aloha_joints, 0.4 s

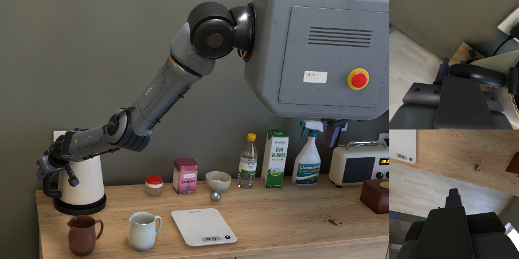R joints 98 50 -122 128 -58 -17 126, 370 -212 1145, 12 9 -99, 58 -81 0, 0. L joints 13 28 15 45 -9 -21 30, 525 669 935, 59 39 -71, 58 -82 3, 27. Torso joints 689. Camera -1203 460 1761, 93 -15 -35, -12 -99 8
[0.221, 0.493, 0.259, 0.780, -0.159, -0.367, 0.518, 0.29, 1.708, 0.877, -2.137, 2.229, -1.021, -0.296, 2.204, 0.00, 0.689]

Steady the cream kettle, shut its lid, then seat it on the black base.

[0.236, 0.486, 0.218, 0.760, -0.103, -0.381, 0.486, 0.55, 1.710, 0.879, -2.137, 2.229, -1.022, -0.295, 2.203, 0.00, 0.689]
